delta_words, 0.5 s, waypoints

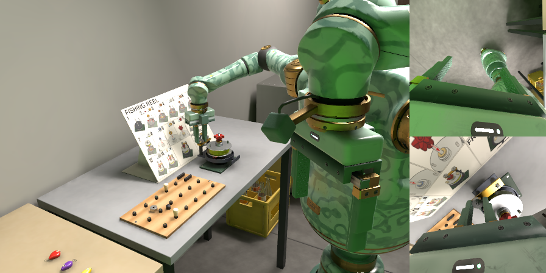R -39 565 1350, 0 100 0, 88 0 48, 23. L 142 270 392, 0 100 0, -29 0 96, 110. Base. Camera 670, -1 38 92, 100 4 0

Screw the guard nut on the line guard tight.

R left 1 down 1 away 1 cw 59 close 13 L left 1 away 1 tipaway 0 B500500500
